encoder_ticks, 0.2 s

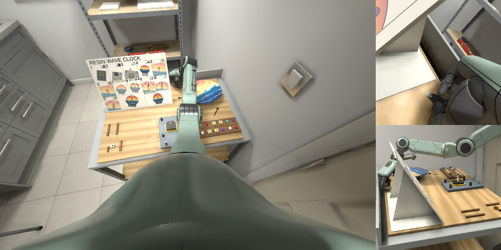R joints 3 55 46 27 -74 -47, 854 56 10, 1 0 -100, 74 67 1, 6, tips 22 39 129, 24 74 131, 8 52 89, -14 48 79. Torso joints 520. Base. Camera 98 -3 666, 53 -2 -85, -4 -100 0
2087,2670,2574,2351,1204,1513,6,22,39,129,24,74,131,8,52,89,-14,48,79,520,0,0,2048

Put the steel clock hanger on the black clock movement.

2087,2670,2568,2349,1203,1511,0,23,42,127,25,69,129,8,52,85,-14,48,75,520,0,0,2048
